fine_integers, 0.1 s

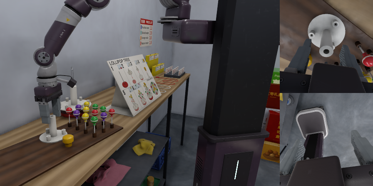R 329 -248 323, 0 0 -100, 0 -100 0, 94. L -1 669 92, 0 -1 -100, 92 -39 1, 58. Base. Camera -768 512 401, 93 -22 -28, -22 -98 3
32878,-24811,32293,31413,2,-31,9400,-53,66926,9174,26130,17240,-95,5833,0,0,0

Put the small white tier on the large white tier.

32880,-24827,32306,31420,1,-18,9400,-61,66930,7355,26177,17272,-48,5833,-3,4,2
